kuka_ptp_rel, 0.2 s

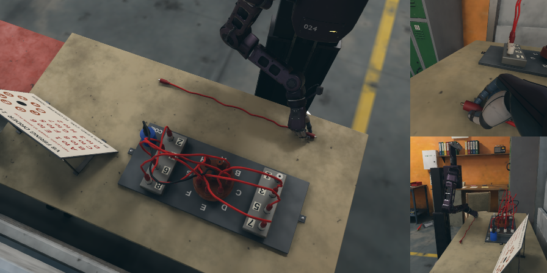R joints -13 20 -61 107 140 45 -75, 247 76 13, 11 59 -80, 98 -19 0, 4, tips 13 28 104, 13 52 105, 5 37 61, -8 34 54, -18 33 49. Torso joints 791. Base. Camera 854 -160 1178, -40 -10 -91, -22 98 -1

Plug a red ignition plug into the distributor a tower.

GRIP(0.0)
SET_thumb({thumb_x 0.1, thumb_y 6.5, thumb_z -4.4})
SET_index({index_x 0.9, index_y -6.8, index_z -4.4})
SET_middle({middle_x 0.0, middle_y 0.1, middle_z -1.3})
SET_ring({ring_x 0.0, ring_y 0.0, ring_z -1.2})
